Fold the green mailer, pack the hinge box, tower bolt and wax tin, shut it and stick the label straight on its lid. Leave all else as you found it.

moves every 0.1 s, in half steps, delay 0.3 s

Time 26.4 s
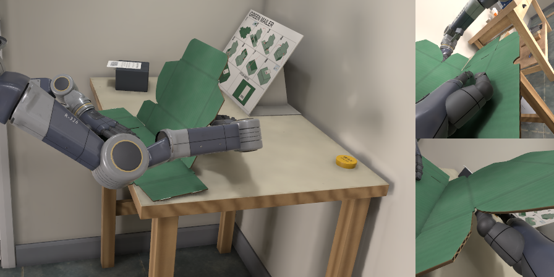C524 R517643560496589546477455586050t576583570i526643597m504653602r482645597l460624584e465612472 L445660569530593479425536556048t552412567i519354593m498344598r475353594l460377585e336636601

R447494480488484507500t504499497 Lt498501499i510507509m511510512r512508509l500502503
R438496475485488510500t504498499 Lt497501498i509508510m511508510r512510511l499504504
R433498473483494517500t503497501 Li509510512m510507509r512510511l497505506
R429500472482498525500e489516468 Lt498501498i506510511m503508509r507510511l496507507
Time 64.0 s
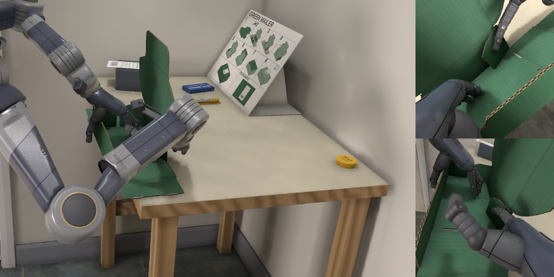C524 R479642527468595504508499600083t606554550i535644594m501659594r482645598l461623585e451625445 L447643567498600499403498474096t516509623i521394624m504388624r488393622l472397603e377578624

Ri489493509m512500500 Lm500519503
Ri489493508m512501498 Lm500519503
Ri491496504m512502497
Ri497504495 Lm500517503
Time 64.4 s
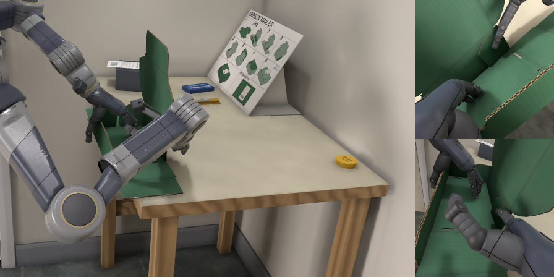C524 R479642527468595504508499600082t606554550i524642599m502659595r482645598l461623585e451625445 L447643567498600499403498474096t516509623i521394624m504392625r488393622l472397603e376578624

Ri504504495m512499500
Ri510504496m512498502
Ri511503496m512497504
Ri511503495
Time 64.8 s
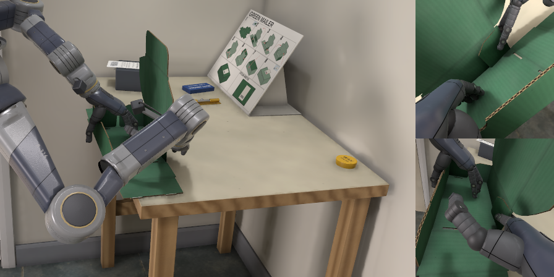C524 R479642527468595503508499600082t606554550i521640601m503660593r482645598l461623585e451625445 L447643567499600499403499474096t516509623i521394624m504394625r488393622l472397603e376578624

Ri506503495m511498502
Ri499504495m511497503
Ri490504495m510497503
Ri490502497m510496505
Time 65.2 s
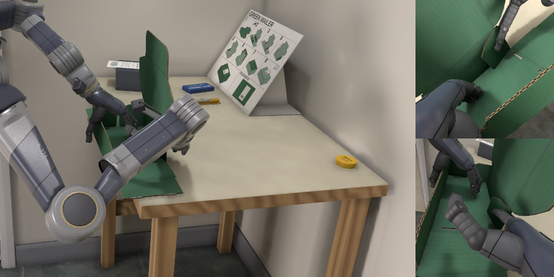C524 R479642527468595504508499600082t606554550i535643597m505659595r482645598l461623585e451625445 L447643567499600500403499474096t516509623i521394624m504394625r488393622l472397603e376578624

Ri490500500m509494507 Lm501514502
Ri489497504m509492509
Ri489497505m510493508
Ri490496505m511493508
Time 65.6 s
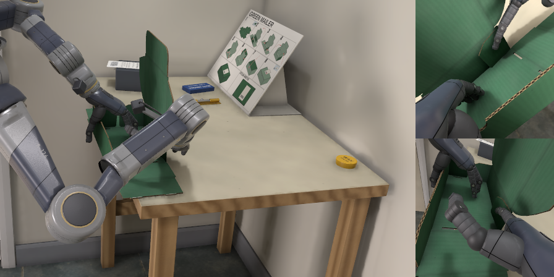C524 R479642527468595504508499600082t606554550i528645594m504657598r482645598l461623585e451625445 L447643567499600500403499474096t516509623i521394624m504394625r488393622l472397603e376578624

Rm511493507
Ri495500499m511495505
Ri498504495m511499501 Lm500514503
Ri501504495m511499500
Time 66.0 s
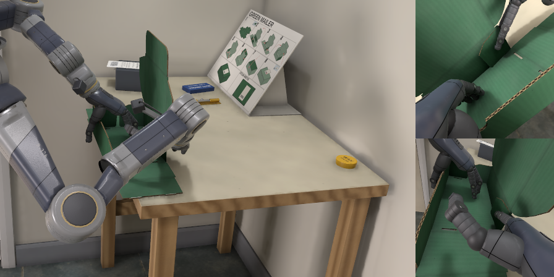C524 R479642528468595504508498600078t606554550i523640601m503653602r482645598l461623585e451625445 L447643567499600500403499474096t516509623i521394624m504394625r488393622l472397603e376578624

Ri504504494m511500499 Lm500513503
Ri507504494m511500498
Ri508505493m511498501
Rm510496504 Lt500499500
Ri500501500m510494507
Ri494497505 Lm500512502
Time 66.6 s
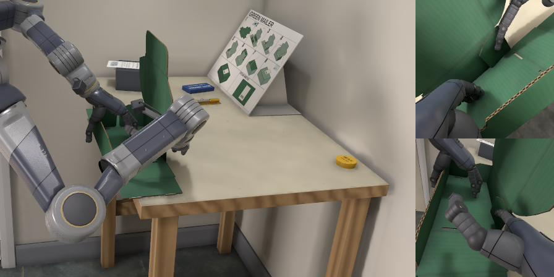C524 R479643527468595503508499600081t606554550i529643596m504656599r482645598l461623585e451625445 L447643567499600500403499474096t516509623i521394624m504394626r488393622l472397603e376578624

Ri489497505m509495506
Ri489496506
Rt502498500i489497504m509495506 Lt501500500
Rt505494495i491498501m509494506 Lm500511502
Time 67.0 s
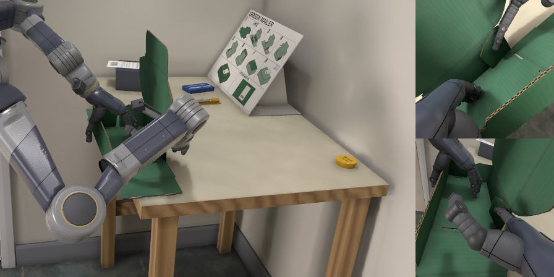C524 R479642527468595503508499600080t606554550i530644596m505654601r482645598l461623585e451625445 L447643567499600500403499474096t515508623i521394624m504394626r488393622l472397603e376578624

Rt499505501i494504495m509493507
Rt489521507i497504495m511496504
Ri501504495m511497502
Rt485521508i504504495m511498501
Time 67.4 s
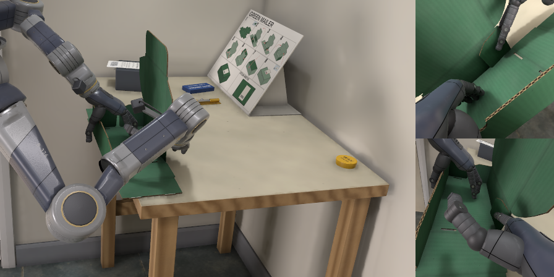C524 R479642528468595504508499600081t609551548i523639602m503653602r482645598l461623585e451625445 L447643567499600500403499474096t515508622i521394624m504394626r488393622l472397603e376578624

Rt480520508i507503495m511498500
Rt480518507i508504494m511498501 Lm500510501
Rt484512505i506505493m510498502 Lt502500500
Rt490505504i501505494m509497505
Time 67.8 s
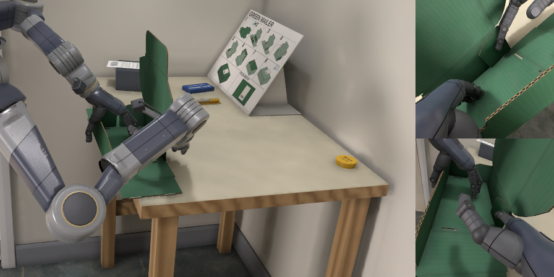C524 R479642527468595503508499600055t593577559i527642598m505653601r482645598l461623585e451625445 L447643567499600500403499474096t515508622i521394624m504394626r488393622l472397603e376578624

Ri495502499m508496506 Lm500510502
Rt495500503i489498504m507495506
Rt491501503i489497505m507492509
Rt490501502i489494507m508497503
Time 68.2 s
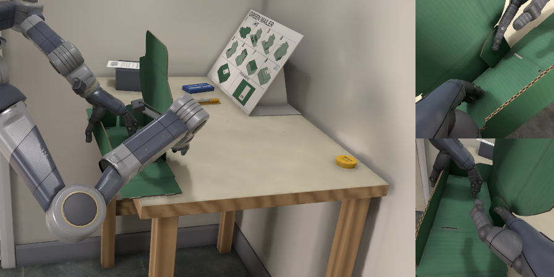C524 R479642527468595503508499600046t576589565i533646593m505655600r482645598l461623585e451625445 L447643567499600499403499474096t516508622i521394624m504394625r488393622l472397603e376578624

Rt491501502i489495505m510502496
R496508500t492500502i490501498m512504494 Lm500510503
R499506498t493500502i494504495m512504494
R506504498t494499502i498504495m512504494 Lt500500501
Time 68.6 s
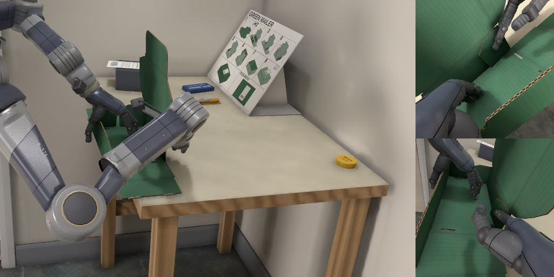C524 R479642528469595504508498600043t567590568i525641601m502655601r482645598l461623585e451625445 L447643567499600499403498474096t516508622i521394624m504394625r488393622l472397603e376578624

R511500496t495500500i501504495m510503494
R515498494t496501497i502504495m508502496 Lt500499500
R518498491t497501497i503504494m503501498
R518498486i501504494m496500501
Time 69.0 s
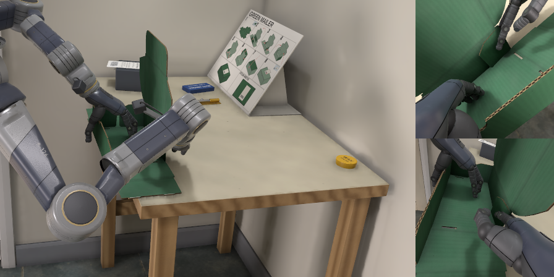C524 R480642527468595502505500600046t558590571i525641600m507660594r482645598l461623585e452624445 L447643567499600499403499474096t516510622i521394624m504394625r488393622l472397603e376578624

R519500482i499504494m489496506
R518500480i496503497m489492512
R515498479t499500500i494499502m489492510
R514498475i494497505m496497504
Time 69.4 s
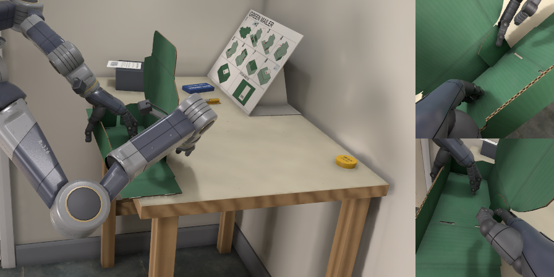C524 R483642524469595501504500600047t555591568i529645594m506660593r482645598l461623585e453622445 L447643567499600500403499474096t516508622i521394624m504394625r488393622l472397603e377578624

R506496465500500496500i499496505m503500500
R495490455500500489500i502498503m507502498
R479480442500500483500i504500501m506503496e467508455
R464472431499500477500t499500500m503504495 Lm499510502
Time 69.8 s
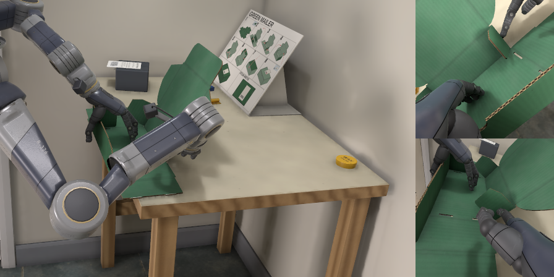C524 R486642519470595501504500600043t554591568i523644596m497653602r482645598l461623585e452622442 L447643567499600500403499474096t516508622i521394624m504394625r488393622l472397603e377578624

R449466432501498476500
R440462446504496477500i501502497 Lt501500500
R433460462506494483500
R425458474507492486500t499499499i500504495e451516481
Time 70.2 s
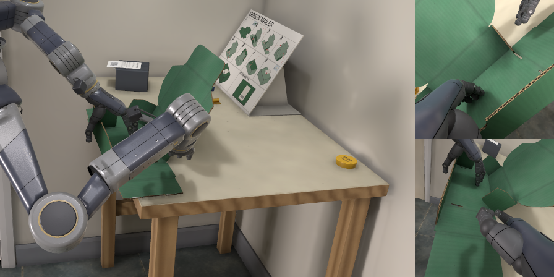C524 R481637505484599502504499600043t554591568i527643598m504654602r482645598l461623585e441626432 L447643567499600500403499474096t516508622i521394624m504394625r488393622l472397603e377578624

R419468481509492490500e449520486
R411484482507494495500e441530498
R405496482t499499499i500500499e430536509
R403506483t498499499i500499501e422538520
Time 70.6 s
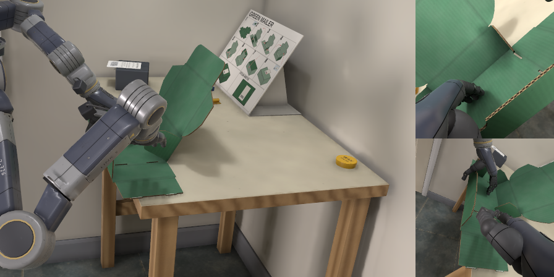C524 R466628497499600507499493600045t553590567i527645596m504656600r482645598l461623585e429631428 L447643567499600499403498474096t516508622i521394624m504394625r488393622l472397603e377578624

R415510487t499500500i500498502e427538527
R438508490t504501501i500498502e446528526 Lm500509503
R465504494i500498502e468516517
R486502497t503501501e488506507
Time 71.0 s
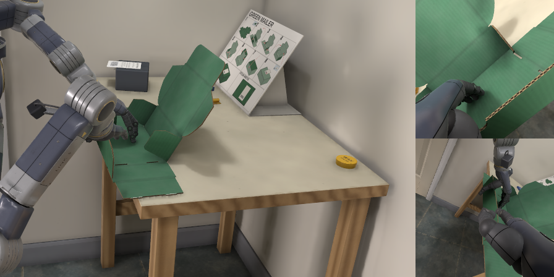C524 R445628493500600509497491600046t551589566i527645594m504656600r482645598l461623585e413639432 L447643567499600499403498474096t516508622i521394624m504394625r488393622l472397603e377578624

R497502499500500500500e498502501
Rt501501500e502500499
Rt502501501
hold
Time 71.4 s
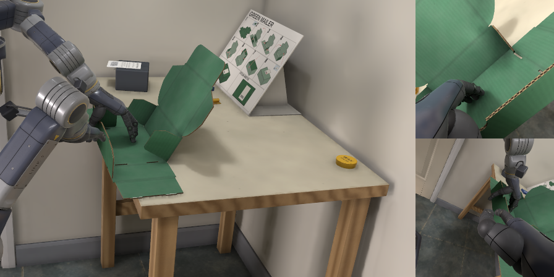C524 R439628492500600509497491600044t555591568i527643597m504656600r482645598l461623585e408641434 L447642567499600500403499474096t516508622i521394624m504394626r488393622l472397603e377578624

Rt499500500
R502502499
hold
Lm499509502
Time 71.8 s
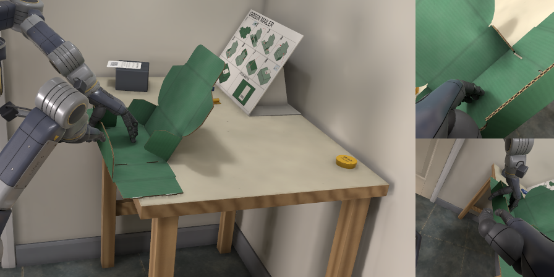C524 R439629492500600509497491600043t556592568i527643597m504656600r482645598l461623585e408641434 L447642567499600500403499474096t516508622i521394624m504394626r488393622l472397603e377578624

Rt502500500
Rt503500501
hold
Rt499500500
R503500501t497500499 L496520500 B500502499
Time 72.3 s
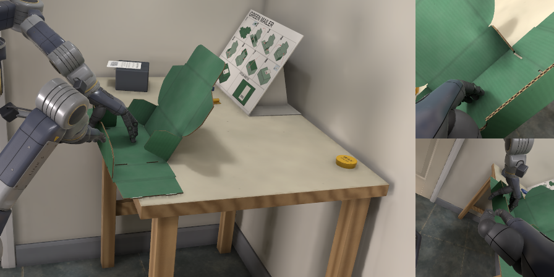C524 R439629492500600509498491600043t556591568i527643597m504656600r482645598l461623585e408641434 L447642567499600500403499474096t516508622i521394624m504394625r488393622l472397603e377578624

R506500500500498500500t498500499 B500504497
R510500498 L497520499497496510500 B499506495
R512500497500496500500t501500500 L499520498m500509501 B499508493
R513500495t502500501 L499518496498494512500 B499510492
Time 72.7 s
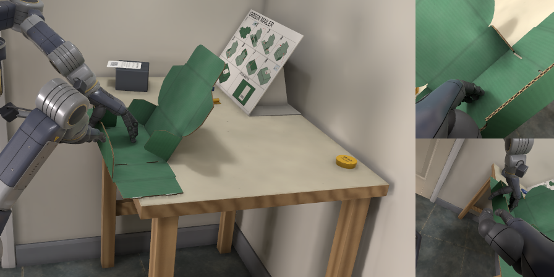C524 R439629492500600509498491600043t555591568i527643597m504656600r482645598l461623585e408641434 L447643567499600500403499474096t516508622i521394624m504394625r488393622l472397603e377578624

R515500494498496501500t502500501 L500518496 B499511491
R517500495t499500500 L502518495497494510500m500509502 B499512490
R519500494500496500500 L502518495497494510500 B498513489
R519500493502496499500 L504518494497494510500 B498514489
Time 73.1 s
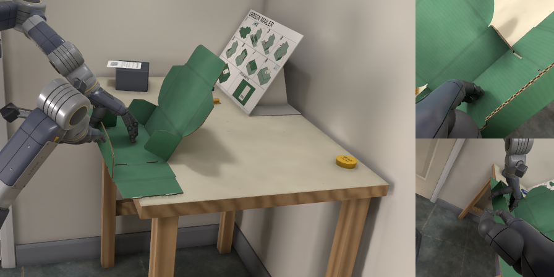C524 R439629492500600509497491600043t557591568i527643597m504656600r482645598l461623585e406640434 L447643567498600500403498474096t516508622i521394624m504393625r488393622l472397603e380579625

R520500492500494500500 L503518492497494510500 B498515488
R523500493t501500500 L503518492497494510500m500509503e517500489 B499516488
R521500494500496500500t503500500 L503518492497494510500 B499516488
R520500492499494498500 L502518495497494510500 B499515488
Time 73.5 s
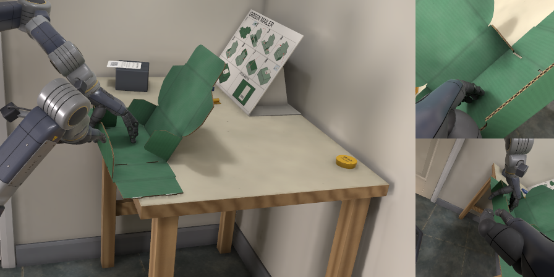C524 R439629492500600509497491600043t555592568i527643597m504656600r482645598l461623585e402638435 L447643567498600500403498474096t516508622i521394624m504393625r488393622l472397603e382579627

R520500492499494498500t499500500 L502518495497494510500 B498514488
R520500492500496500500t497499500 L502520495497494510500 B498514489
R517500493500496500500t498499500 L502520495497494510500 B498513489
R516500496500496500500 L500518496497494510500 B499511490
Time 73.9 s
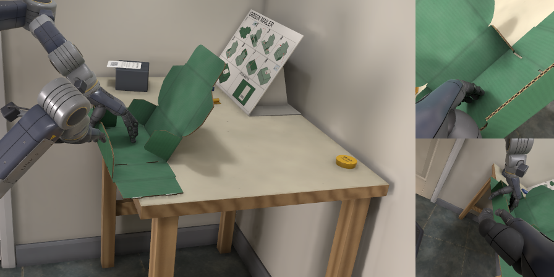C524 R439629492500600509497491600043t557592568i527643597m504656600r482645598l461623585e399635436 L447643567498600500403498474096t517508622i521394624m504393625r488393622l472397603e386579629

R514500497t501500500 L499518496t499500500 B499510492
R513500495500498500500t502501500 L500518496497496510500m499510502 B499509494
R509500496500498500500 B499507495
R506500498t499500500 L496520500 B500504496
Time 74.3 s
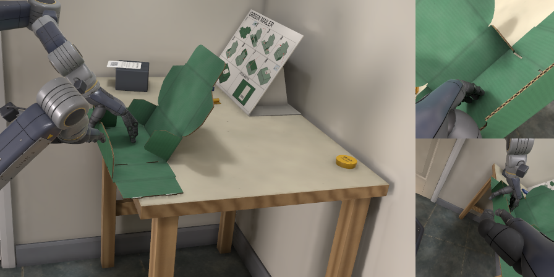C524 R439629492500600509497491600044t555591568i527643597m504656600r482645598l461623585e396634437 L447643567498600500403498474096t516508622i521394624m504393625r488393622l472397603e388579631

B500502498
hold
Lm500510503
Rt501500500
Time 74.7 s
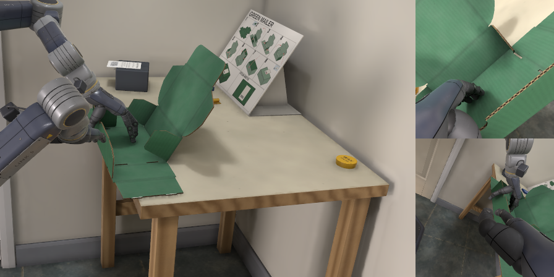C524 R439629492500600509497491600043t555591568i527643597m504656600r482645598l461623585e395633438 L447643567499600500403498474096t516508622i521394624m504394625r488393622l472397603e389579631

Rt502500500
hold
Rt499500500
hold
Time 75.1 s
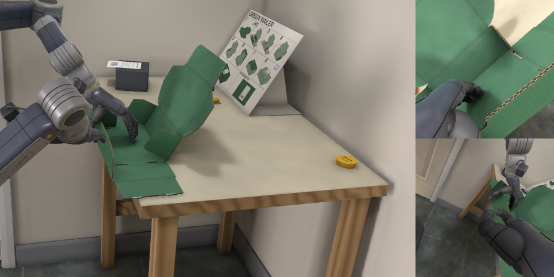C524 R439629492500600509497491600044t556591568i527643597m504656600r482645598l461623585e395633438 L447643567499600500403499474096t516508622i521394624m504394625r488393622l472397603e389579631

hold
hold
Rt501500500 L500500500500500500500m500509502
Rt503500500
Lm500503500
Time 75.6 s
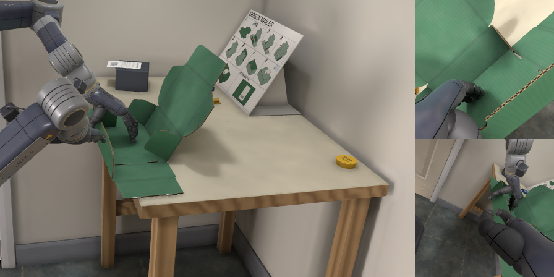C524 R439629492500600509497491600044t555591568i527643597m504656600r482645598l461623585e395633438 L447643567499600500403499474096t516508622i521394624m504394625r488393622l472397603e389579631

Rt499500500 L496502501m500496499
Lm500495499
Lm500494499
Lm500495499
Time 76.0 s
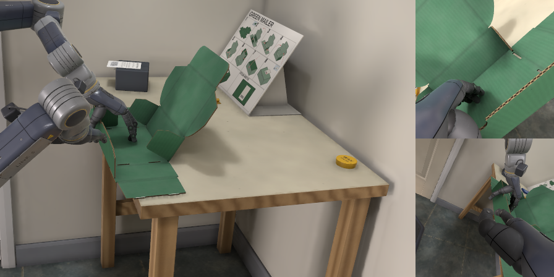C524 R439629492500600509497491600044t557591568i527643597m504656600r482645598l461623585e395633438 L448642567500600500403500474096t516509622i521394624m504400627r488393622l472397603e389579631

Rt501500500 Lm500496499
Rt503500500
hold
Rt499500500 Lm500501500
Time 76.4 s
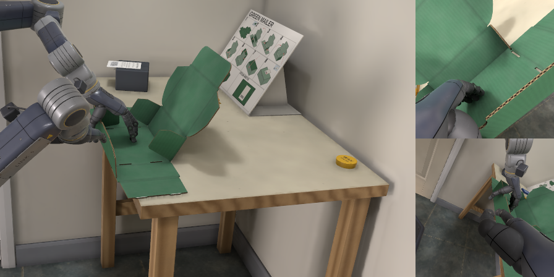C524 R439629492500600509497491600044t555591568i527643597m504656600r482645598l461623585e395633438 L448643567499600500403499474096t516509622i521394624m504394625r488393622l472397603e389579631

hold
hold
hold
Rt501500500
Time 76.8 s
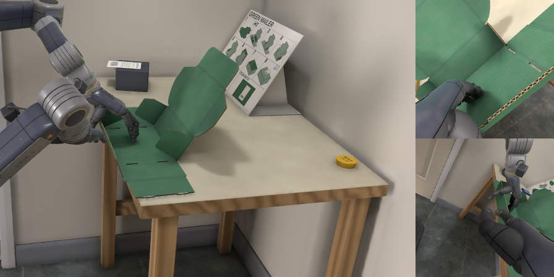C524 R439629492500600509497491600043t556591568i527643597m504656600r482645598l461623585e395633438 L448643567499600500403499474096t516508622i521394624m504392625r488393622l472397603e389579631

Rt502500500
Lm500502501
Rt499500500
hold
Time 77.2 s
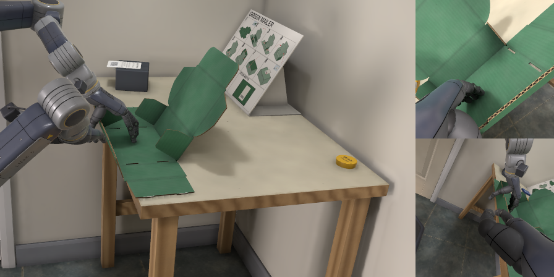C524 R439629492500600509497491600044t556591568i527643597m504656600r482645598l461623585e395633438 L448643567499600500403499474096t516508622i521394624m504393625r488393622l472397603e389579631

hold
R498502501
R496518501t501500500 L497508499
R495538504t503500500 L497516499
R497562508 L496516500
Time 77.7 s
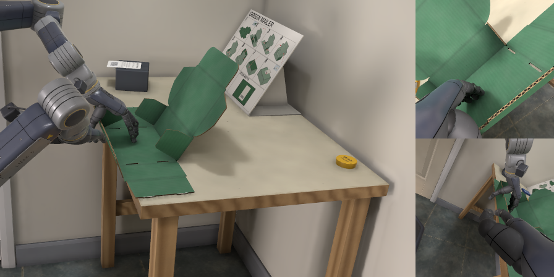C524 R439629492500600509497491600043t555591568i527643597m504656600r482645598l461623585e395633438 L448643567499600500403499474096t516508622i521394624m504393625r488393622l472397603e389579631

R503576512500498500500t499500499 L496516501t501500500m501502501
R518562519
R535540523t498500500
R546518523e536486483
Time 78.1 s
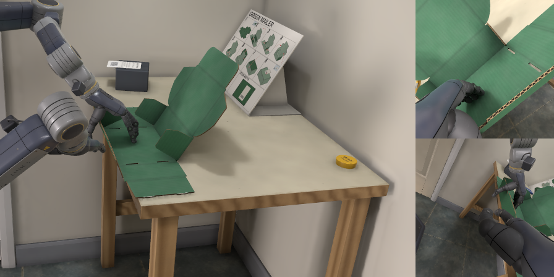C524 R439640493500600509497491600043t557591568i527643597m504656600r482645598l461623585e387640447 L448643567501600500403501474096t516508622i521394624m503393625r488393622l472397603e389580631

R555502523497498499500t501500501e554474474
R558492526497494497500t502500501e570468476
R558488533496488495500l499500500 Lm502503501
R557486540494480491500t499500499l498500499 Lt499500500m502503502
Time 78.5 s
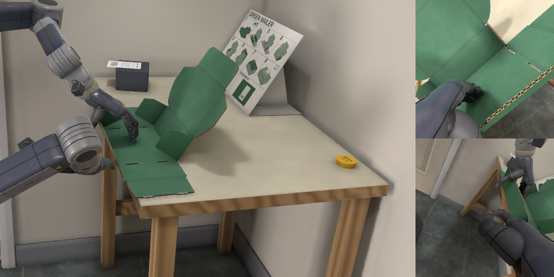C524 R447647498499600508496492600043t555591568i527643597m504656600r482645598l461623585e394638445 L448643567502600501403502474096t516508622i521394624m503393625r488393622l472397603e389580631

R554486549492474486500
R545490558496470480500r499501498l499500500
R534498564500466478500m497504494r500501499l501500500 Lt499502501
R518502566503468480500t501500501m496504494 Lt499503501m502502502
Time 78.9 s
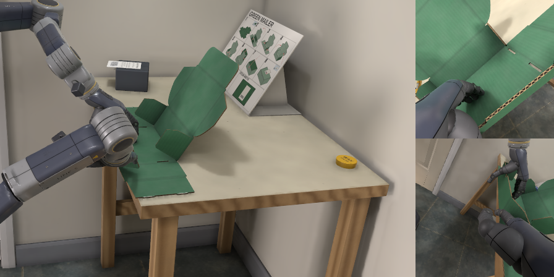C524 R462645506504600504481497598043t556591568i527643597m506654601r482644598l459622585e412630443 L448643567502600501403502474096t516508622i521394624m504394625r488393622l472397603e389580631

R504504563505472485500t502500501m498504494
R496504549503480490500t502500501i496504496m499504494r500499501 Lt500501500m504506502
R491504532500488496500t499500500i498505495m501504494 Lt501500500
R493502514499494498500i501505495m502503496 Lm504508502
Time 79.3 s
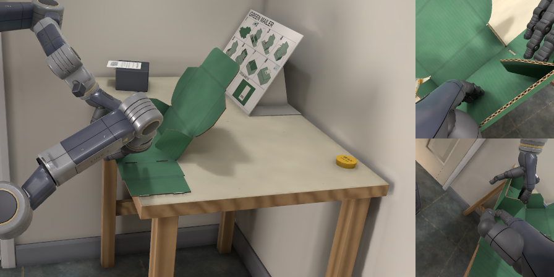C524 R468644518516598508460499592041t556591568i527639601m502655601r482646597l460622585e422626448 L448643567502600501404502473096t515512623i521394624m502390625r488393622l472397603e389580631

R494502502499498498500i505504495m502502498 Lm504509502
R497500499i508503496m501501499
Rt501500500i511501497m501499501 Lm504510502
Rt514496500i511503495m500498503 Lm503510503
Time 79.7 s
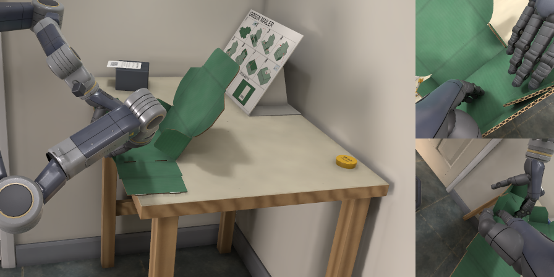C524 R467645524518598510453500588045t555591568i523645595m503657598r482644598l460622585e424626450 L448643567502600501404502473096t515512623i521394624m503390625r488393622l472397603e389580631

Rt527489499i510503495m500498503 Lm503510503
Rt531486497i506503494m500497503 Lm502510503
Rt527485495i503503495m500499501 Lt501498500
Rt523482493i499504494 Lm501510502
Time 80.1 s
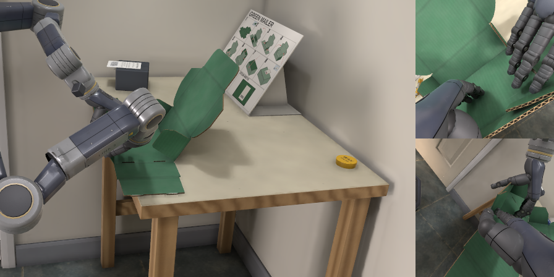C524 R467645524518598510454500589046t562590568i530646594m504656599r482644598l460622585e424626450 L448643567502600501404502474096t515513622i521394624m505392625r488393622l472397603e389580631

Rt524476491i496504494m500499500 Lt501497501m501510502
Rt522474491i493504494m500499501 Lt500497501m501510502
Rt519471489i493501499 Lt500496501m501510502
Rt514470487i495496505 Lt501496501
